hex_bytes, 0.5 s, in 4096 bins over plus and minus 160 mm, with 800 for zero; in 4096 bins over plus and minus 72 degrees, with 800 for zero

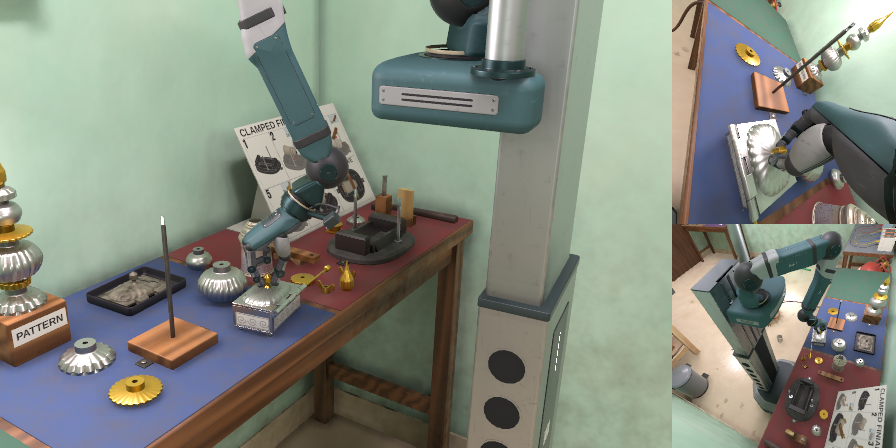R -124 526 1129, -1 100 10, -98 1 -22, 3, tips 16 33 124, 16 57 125, 6 45 63. Base. Camera 611, 0 35 94, 100 -1 0

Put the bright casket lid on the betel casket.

8028047D9800800800D9F7E96D78347DD932830801801818800800800
